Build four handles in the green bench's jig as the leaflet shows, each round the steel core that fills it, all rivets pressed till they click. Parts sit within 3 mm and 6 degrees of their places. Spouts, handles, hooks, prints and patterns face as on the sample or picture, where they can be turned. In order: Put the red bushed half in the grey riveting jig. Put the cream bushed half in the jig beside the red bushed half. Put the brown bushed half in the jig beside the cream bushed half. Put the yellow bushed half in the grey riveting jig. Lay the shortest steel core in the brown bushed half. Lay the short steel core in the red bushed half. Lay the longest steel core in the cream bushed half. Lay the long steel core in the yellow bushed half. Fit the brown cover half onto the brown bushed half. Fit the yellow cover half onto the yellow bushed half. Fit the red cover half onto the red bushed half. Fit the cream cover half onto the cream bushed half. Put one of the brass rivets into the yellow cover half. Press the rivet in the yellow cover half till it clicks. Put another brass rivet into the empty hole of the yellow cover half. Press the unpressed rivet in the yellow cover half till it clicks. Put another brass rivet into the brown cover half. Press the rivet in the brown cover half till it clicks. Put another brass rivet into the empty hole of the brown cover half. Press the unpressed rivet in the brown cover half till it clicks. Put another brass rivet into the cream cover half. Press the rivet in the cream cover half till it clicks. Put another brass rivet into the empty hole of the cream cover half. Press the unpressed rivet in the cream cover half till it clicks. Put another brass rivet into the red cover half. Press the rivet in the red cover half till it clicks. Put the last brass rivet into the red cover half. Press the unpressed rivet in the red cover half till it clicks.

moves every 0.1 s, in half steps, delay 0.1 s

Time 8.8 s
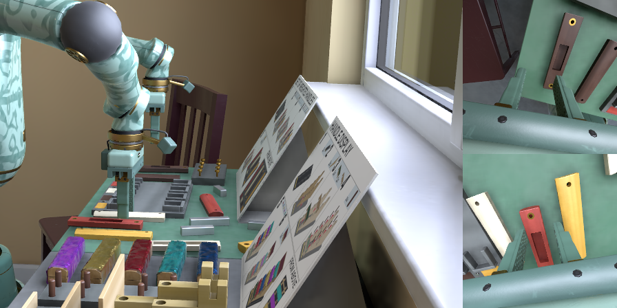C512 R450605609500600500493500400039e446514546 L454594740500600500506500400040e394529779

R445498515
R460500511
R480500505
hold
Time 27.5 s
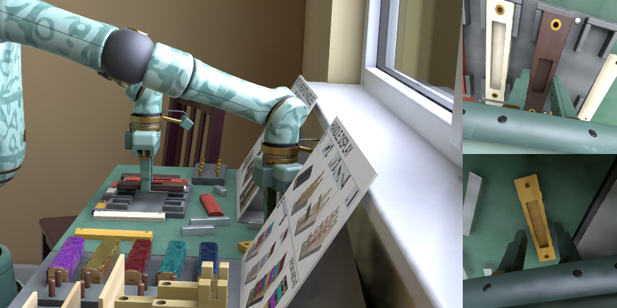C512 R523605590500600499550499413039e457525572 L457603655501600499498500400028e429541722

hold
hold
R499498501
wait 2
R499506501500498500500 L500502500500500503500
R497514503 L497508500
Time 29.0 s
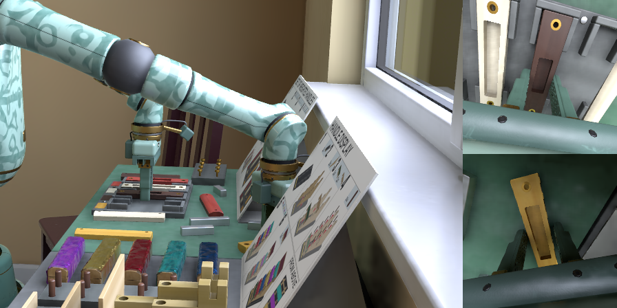C512 R522612590500600499550500414039e457530576 L457608655500600500497500400028e427545720

hold
R500500500500500500461
hold
hold
hold
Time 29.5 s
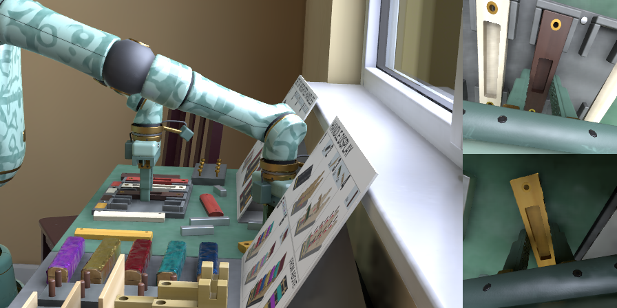C512 R522612590500600499550500414029e457530577 L457609655500600500497500400028e427545721

hold
hold
L499500501500500500510
hold
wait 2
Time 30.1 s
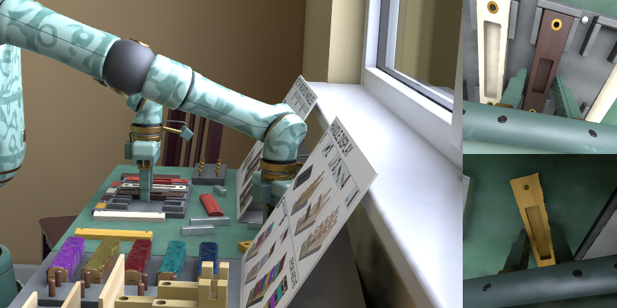C512 R522612590500600499550500414029e457530577 L457609655500600500497500400038e427545721

L499492499
L499480499
L500468500
L500458500
R499492501 L508460506500506500500
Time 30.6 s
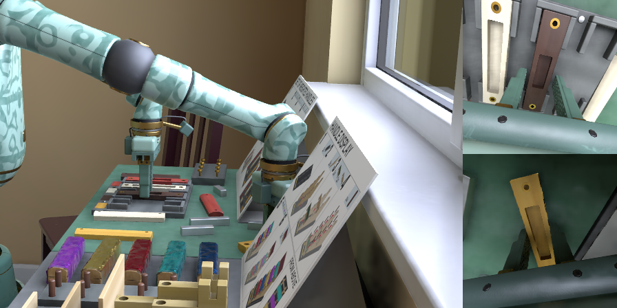C512 R522612590500600499550500414029e457530577 L457605655500600500497500400038e428543721

R499478501 L521472513499518501500
R489462506499502499500 L532486522501528501487
R467450518500506500500 L539494529501534501500
R440454533500512500500e485456431 L542496529500536500500
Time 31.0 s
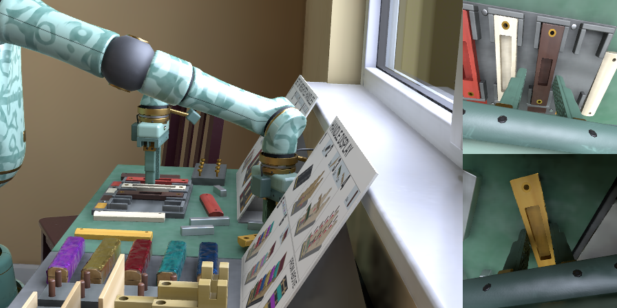C512 R521608591500600499550499413029e456527572 L461599658499600500486500401027e429539723

R417470547501518501500e482460436 L542498532499538499500
R402486557501522501500 L542498532499538499500
R398496561500524503500 L544500530500536500500
R400498564500522503500 L545498529500536500500
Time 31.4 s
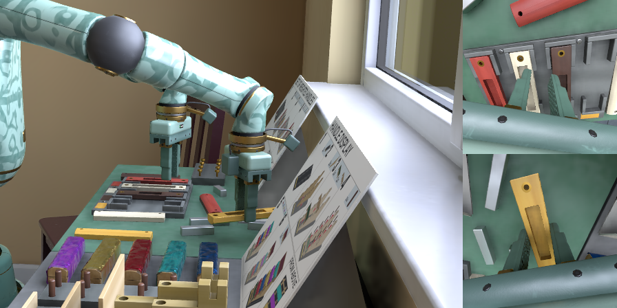C512 R506602600501600499539498408029e453519559 L470599664499600499459499409025e429539724

R403500567501522501500 L544500530501538499500
R406500573501522501500 L542498532500538497500
R409500575501522501500 L541498530500538500500
R412498578500522503500 L544498530500536500500
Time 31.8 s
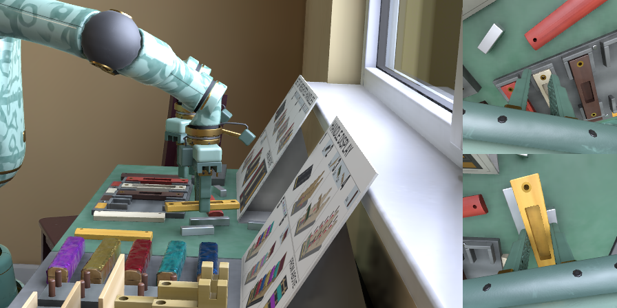C512 R485602614501600499523499403029e452518557 L480599670499600499436499423025e430538723

R412498578500524503500 L542500529500538500500
R417500576501522501500 L542500529499538499500
R423504573501520501500 L544502530500538497500
R439506557500516500500 L541504527500534497500
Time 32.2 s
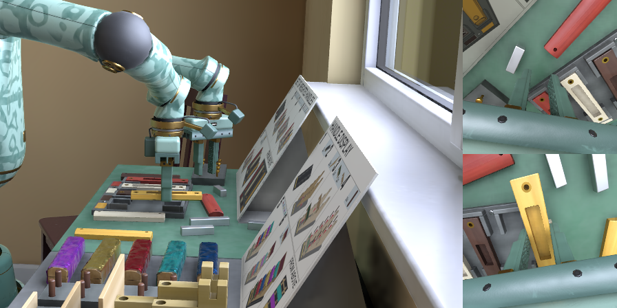C512 R467602630500600499507499400029e456518565 L489599677499600499417498444025e431536720

R460508536500510500500 L532510522501528499500
R480508520501506501500 L522514514501518499500
R491504508 L510520504500508500500
L501518501
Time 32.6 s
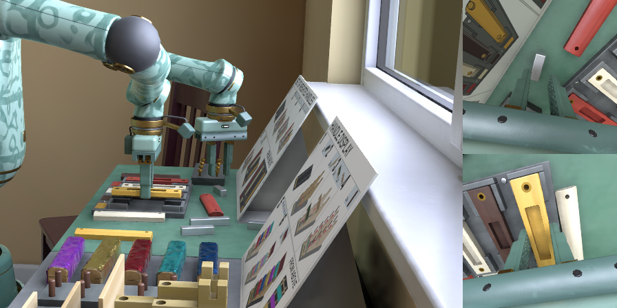C512 R458604639500600499498499400029e458521573 L496601682499600499408499462025e433534714

L499510501
L499502501500500497500
hold
hold
